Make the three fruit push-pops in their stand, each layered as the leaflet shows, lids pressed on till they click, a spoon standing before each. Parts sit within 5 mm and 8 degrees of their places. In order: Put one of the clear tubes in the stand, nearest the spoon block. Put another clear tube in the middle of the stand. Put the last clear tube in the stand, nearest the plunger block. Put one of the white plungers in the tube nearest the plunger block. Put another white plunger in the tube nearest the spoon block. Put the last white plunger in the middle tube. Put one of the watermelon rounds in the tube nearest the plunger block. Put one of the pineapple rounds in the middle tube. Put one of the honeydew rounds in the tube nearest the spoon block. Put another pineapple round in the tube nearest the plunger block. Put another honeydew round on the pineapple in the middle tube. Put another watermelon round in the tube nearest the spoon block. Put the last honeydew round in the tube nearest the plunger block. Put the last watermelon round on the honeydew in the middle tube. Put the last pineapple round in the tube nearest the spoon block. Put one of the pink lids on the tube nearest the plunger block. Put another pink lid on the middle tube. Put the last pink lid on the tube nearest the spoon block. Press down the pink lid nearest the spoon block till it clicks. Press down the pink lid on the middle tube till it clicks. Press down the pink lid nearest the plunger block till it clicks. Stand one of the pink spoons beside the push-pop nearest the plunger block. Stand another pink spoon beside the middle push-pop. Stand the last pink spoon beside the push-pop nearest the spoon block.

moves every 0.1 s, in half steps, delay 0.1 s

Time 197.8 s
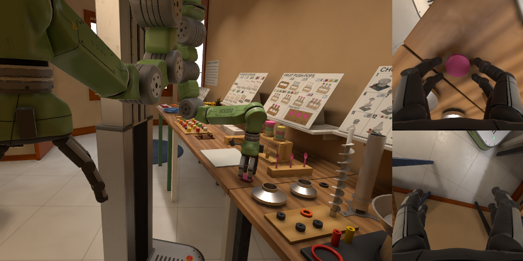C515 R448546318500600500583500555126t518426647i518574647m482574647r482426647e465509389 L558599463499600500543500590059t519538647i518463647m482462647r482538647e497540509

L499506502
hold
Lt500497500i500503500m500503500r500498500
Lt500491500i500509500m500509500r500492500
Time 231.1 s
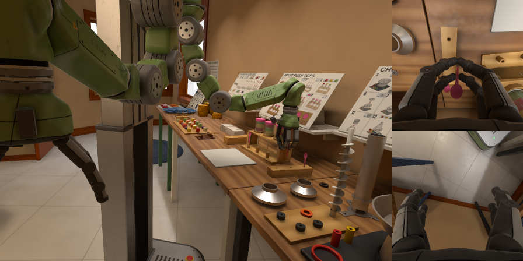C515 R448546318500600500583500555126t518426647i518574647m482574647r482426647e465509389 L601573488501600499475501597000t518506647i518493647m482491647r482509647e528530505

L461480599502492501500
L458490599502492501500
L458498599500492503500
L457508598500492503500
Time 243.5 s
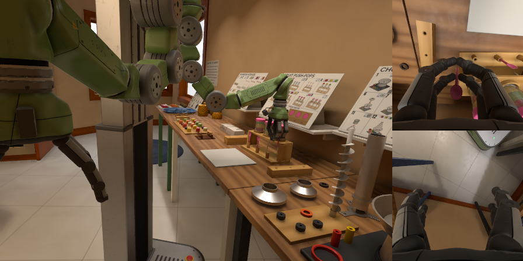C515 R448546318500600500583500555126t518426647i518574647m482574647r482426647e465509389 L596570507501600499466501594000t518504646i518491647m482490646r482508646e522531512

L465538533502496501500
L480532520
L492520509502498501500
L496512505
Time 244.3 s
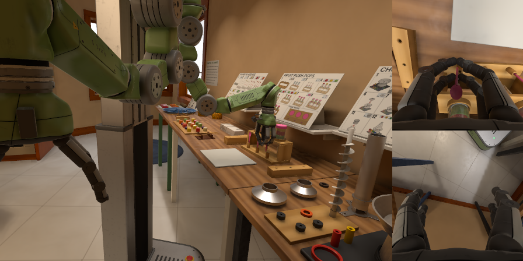C515 R448546318500600500583500555126t518426647i518574647m482574647r482426647e465509389 L588579515500600500462500593000t518504646i518491646m482490646r482508646e513535514

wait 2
L503500508500494500500
L509500514500490500500
L515502516500492500500i500503499
L515502516
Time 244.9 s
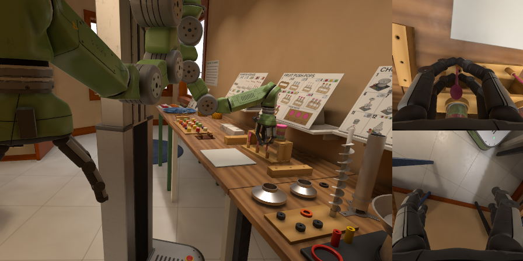C515 R448546318500600500583500555126t518426647i518574647m482574647r482426647e465509389 L589580517500600500459500591000t518504646i518491646m482490646r482508646e514535515

L509502514
L505502510
L502506504
L499506502
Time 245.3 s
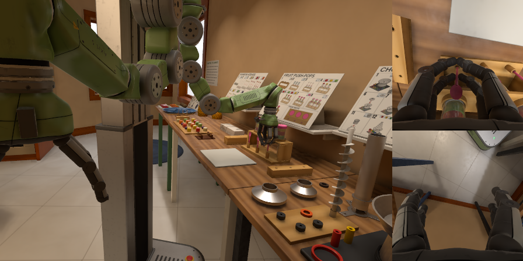C515 R449546318500600500583500555126t518426647i518574647m482574647r482426647e465509389 L592580519500600500457500590000t518504646i518491646m482490646r482508646e517534515

L499506502
L499508502
L499510502
L499508502
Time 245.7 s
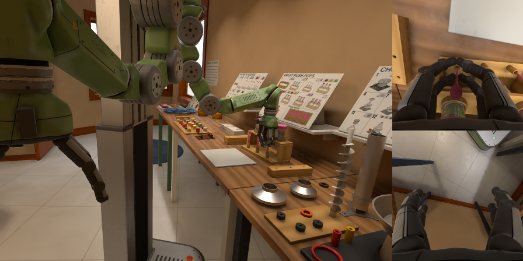C515 R448546318500600500583500555126t518426647i518574647m482574647r482426647e465509389 L592582519500600500457500590000t518504646i518491646m482490646r482508646e517534515

L499504502
hold
hold
L499516502
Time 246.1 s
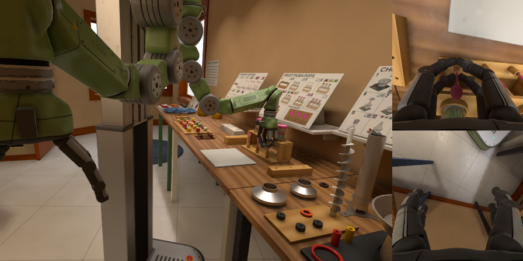C515 R448546318500600500583500555126t518426647i518574647m482574647r482426647e465509389 L592583519500600500457500590000t518504646i518491646m482490646r482508646e517534515

L499530502
L499528502
L497518503t500498498
L497508503t500504500i500498499m500501499r500500499
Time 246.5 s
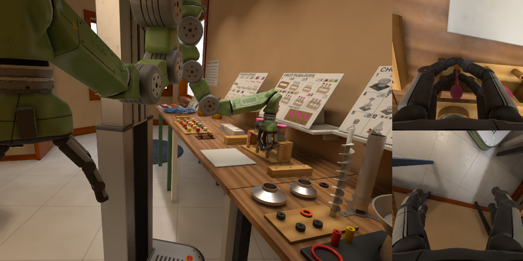C515 R448546318500600500583500555126t518426647i518574647m482574647r482426647e465509389 L592588519500600500457500590000t518504646i518491646m482490646r482508646e516535515

Lt500514501i500490500m500493500r500508500
L497500500t500519501i500484501m500488500r500514500
Lt500515500
hold
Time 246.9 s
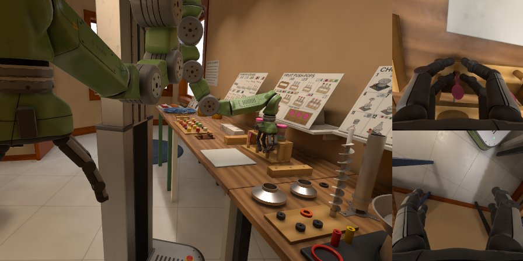C515 R448546318500600500583500555126t518426647i518574647m482574647r482426647e465509389 L592589519500600500457500590018t518517647i518483646m482484646r482515646e516535515

Lt500502500i500498500m500497500
hold
hold
Lt500499500
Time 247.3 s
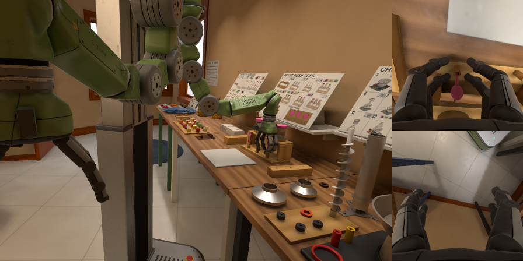C515 R448546318500600500583500555126t518426647i518574647m482574647r482426647e465509389 L592589519500600500457500590033t518524646i518476647m482478646r482522646e516535515

Li500501500
Lt500499500
hold
hold
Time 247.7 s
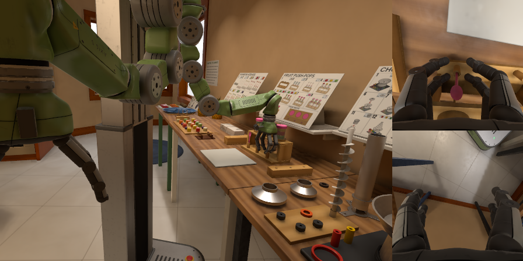C515 R448546318500600500583500555126t518426647i518574647m482574647r482426647e465509389 L592589519500600500457500590031t518523646i518477647m482477646r482522646e516535515

L499474502
L499446502t500503500i500497500m500497500r500504500
L494426498t500509500i500491500m500491500r500509500
L487418491t500514500i500486500m500486500r500514500
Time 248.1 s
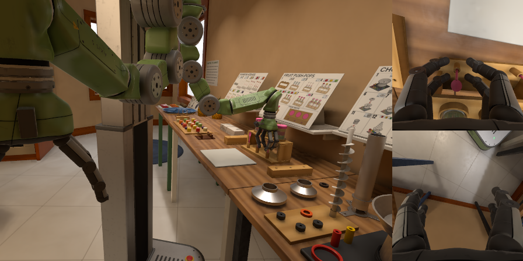C515 R449546318500600500583500555126t518426647i518574647m482574647r482426647e465509389 L592584519500600500457500590032t518524646i518476647m482477646r482523646e516535515

L471416475t500516500i500483500m500483500r500517500
L459416459
L450418451
L446424447
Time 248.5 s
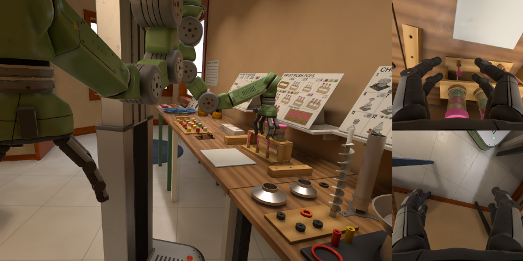C515 R449546318500600500583500555126t518426647i518574647m482574647r482426647e465509389 L587566514501600500457500590066t518541647i518459647m482460647r482540647e514531514

L444436448
L450448454
L464464466
L480480480
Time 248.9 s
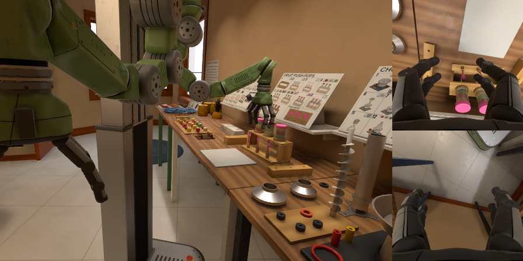C515 R448546318500600500583500555126t518426647i518574647m482574647r482426647e465509389 L575552503501600500457500590070t518543647i518457647m482458646r482543646e504518512

L491494492
hold
hold
hold
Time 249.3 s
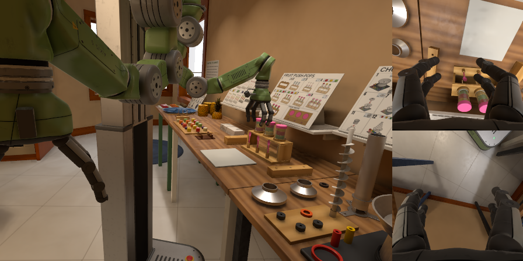C515 R448546318500600500583500555126t518426647i518574647m482574647r482426647e465509389 L573549500500600500457500590070t518543647i518457647m482457646r482543646e502515512

hold
hold
hold
hold
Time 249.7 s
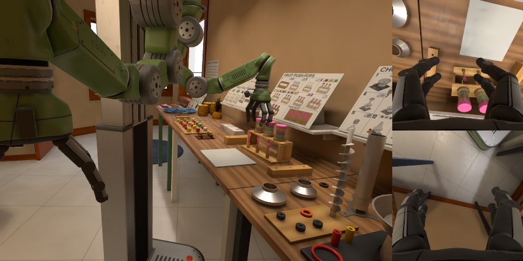C515 R448546318500600500583500555126t518426647i518574647m482574647r482426647e465509389 L573549500500600500457500590070t518543647i518457647m482457646r482543646e502515512

hold
hold
hold
hold
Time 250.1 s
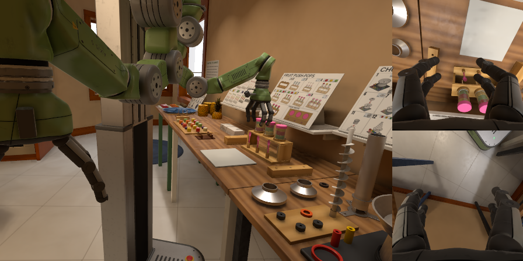C515 R448546318500600500583500555126t518426647i518574647m482574647r482426647e465509389 L573549500500600500457500590070t518543647i518457647m482457646r482543646e502515512

done
